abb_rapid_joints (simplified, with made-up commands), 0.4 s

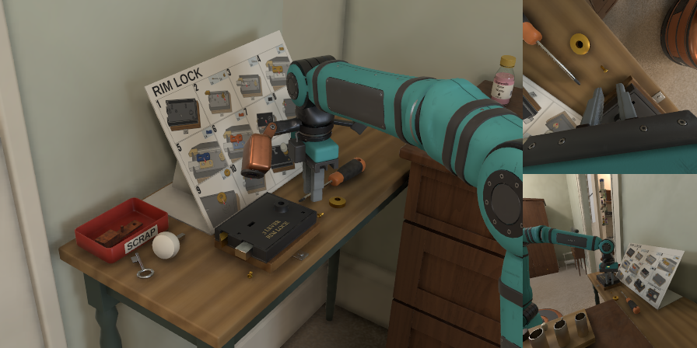R joints 2 9 94 -2 76 -89, 749 -25 69, 0 -3 -100, -100 3 0, 22. Base. Camera -200 497 725, 79 -35 -50, -40 -92 1
MoveAbsJ [1.5,9.4,94.1,-1.8,76.3,-89.4], v10, fine, tool0;
g_MoveTo 21.8;
Set_base [0.0,0.0,0.0];

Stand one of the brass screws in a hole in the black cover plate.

MoveAbsJ [2.4,9.5,97.5,-2.4,71.2,-121.1], v100, fine, tool0;
Set_base [0.0,-0.2,0.0];
